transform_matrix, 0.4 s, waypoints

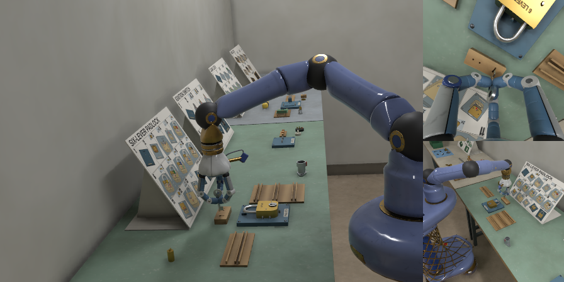R 455 -340 57, -1 0 -100, 39 92 0, 2, tips 0 -12 132, 7 3 133, -7 4 133. Base. Camera 707 1006 617, -18 -95 -27, -97 21 -10
matrix: -0.921 0.388 -0.007 0.455 0.388 0.922 0.000 -0.340 0.006 -0.003 -1.000 0.057; gripper: 0.002; thumb: 0.000 -0.012 0.132; index: 0.007 0.003 0.133; middle: -0.007 0.004 0.133
base: 0.000 0.000 0.000

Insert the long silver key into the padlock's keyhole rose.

matrix: -0.922 0.388 -0.009 0.451 0.388 0.922 0.000 -0.339 0.008 -0.003 -1.000 0.075; gripper: 0.000; thumb: 0.000 -0.009 0.131; index: 0.001 0.002 0.130; middle: -0.001 0.001 0.130
